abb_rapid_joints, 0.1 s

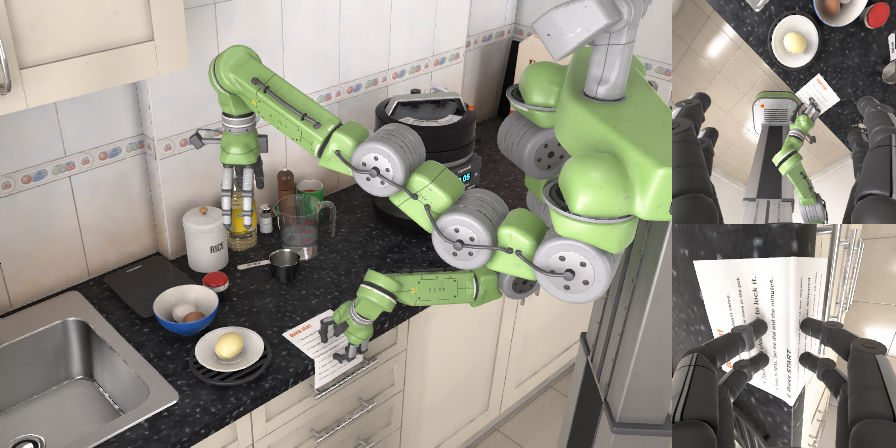R joints -22 -28 45 82 120 105 32, 461 -173 912, 36 -35 -86, -62 61 -50, 29, tips 18 -22 147, 18 23 147, -18 22 147, -18 -23 147. L joints -26 88 19 7 116 153 -129, 633 -66 1337, 0 0 -100, 0 -100 0, 126, tips 18 74 147, 18 -74 147, -18 -74 147, -18 74 147. Torso joints 830. Camera 389 1146 2022, 5 -86 -51, -100 -6 1
T_ROB_R: MoveAbsJ [-21.6,-28.0,45.0,82.3,119.6,104.6,31.9], vmax, fine, tool0;
T_ROB_R: g_MoveTo 28.7;
T_ROB_R: Set_thumb [18.4,-22.0,147.2];
T_ROB_R: Set_index [18.4,22.7,146.9];
T_ROB_R: Set_middle [-18.4,22.5,146.9];
T_ROB_R: Set_ring [-18.4,-23.4,147.5];
T_ROB_L: MoveAbsJ [-25.5,88.3,19.1,7.3,115.5,153.1,-128.9], vmax, fine, tool0;
T_ROB_L: g_MoveTo 126.1;
T_ROB_L: Set_thumb [18.4,74.0,146.6];
T_ROB_L: Set_index [18.4,-74.1,146.5];
T_ROB_L: Set_middle [-18.4,-74.1,146.5];
T_ROB_L: Set_ring [-18.4,74.1,146.5];
Set_torso [829.5];

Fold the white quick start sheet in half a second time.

T_ROB_R: MoveAbsJ [-21.3,-28.0,45.0,82.2,119.8,104.8,31.5], vmax, fine, tool0;
T_ROB_R: g_MoveTo 28.0;
T_ROB_R: Set_thumb [18.4,-22.2,146.2];
T_ROB_R: Set_index [18.4,22.2,146.8];
T_ROB_R: Set_middle [-18.4,22.1,146.8];
T_ROB_R: Set_ring [-18.4,-20.6,146.7];
T_ROB_L: MoveAbsJ [-25.5,88.4,18.9,7.4,115.5,153.1,-128.9], vmax, fine, tool0;
